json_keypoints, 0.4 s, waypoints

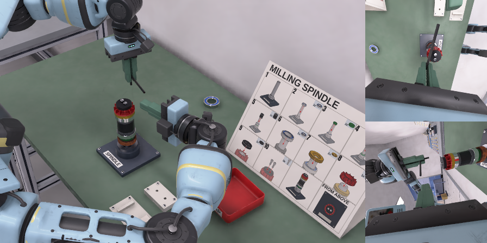R 530 -106 266, -17 99 0, 1 0 -100, 0. L 570 18 270, 0 -1 -100, -98 20 -1, 4. Base. Camera -7 -895 1006, 49 59 -64, 77 -64 1
{"right": {"points": [550.6, -224.0, 266.6, 530.0, -105.7, 276.1, 530.1, -105.8, 256.1]}, "left": {"points": [569.2, 18.8, 390.1, 557.8, 20.4, 270.0, 581.6, 15.5, 270.2]}, "base": [0.0, 0.0, 0.000]}

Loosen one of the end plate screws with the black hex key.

{"right": {"points": [550.6, -223.9, 266.9, 529.9, -105.7, 276.5, 530.1, -105.7, 256.5]}, "left": {"points": [539.4, 21.5, 364.5, 531.9, 26.9, 244.4, 547.7, 14.6, 244.6]}, "base": [-0.1, 0.0, 0.000]}
